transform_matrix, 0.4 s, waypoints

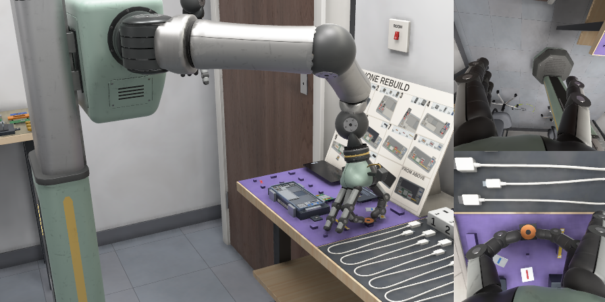R 529 -354 13, 1 -31 -95, -100 -7 1, 22, tips 0 -22 129, 23 99 132, 0 17 130, -23 99 132. L 379 349 255, 0 0 -100, 0 -100 0, 126, tips 0 76 145, 23 -74 147, 0 -74 147, -23 -74 147. Base. Camera -225 -1324 632, 36 87 -34, 92 -40 -4
right matrix: 0.066 -0.998 0.013 0.529 -0.949 -0.067 -0.307 -0.354 0.307 0.008 -0.952 0.013; gripper: 0.022; thumb: 0.000 -0.022 0.129; index: 0.023 0.099 0.132; middle: 0.000 0.017 0.130; ring: -0.023 0.099 0.132
left matrix: 1.000 0.001 -0.003 0.379 0.001 -1.000 0.000 0.349 -0.003 0.000 -1.000 0.255; gripper: 0.126; thumb: 0.000 0.076 0.145; index: 0.023 -0.074 0.147; middle: 0.000 -0.074 0.147; ring: -0.023 -0.074 0.147
base: 0.000 0.000 0.000

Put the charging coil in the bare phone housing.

right matrix: 0.066 -0.998 0.013 0.529 -0.949 -0.067 -0.307 -0.354 0.307 0.008 -0.952 0.026; gripper: 0.019; thumb: 0.000 -0.021 0.128; index: 0.023 0.097 0.133; middle: 0.000 0.016 0.130; ring: -0.023 0.096 0.134
left matrix: 1.000 0.001 -0.002 0.379 0.001 -1.000 0.001 0.349 -0.002 -0.001 -1.000 0.255
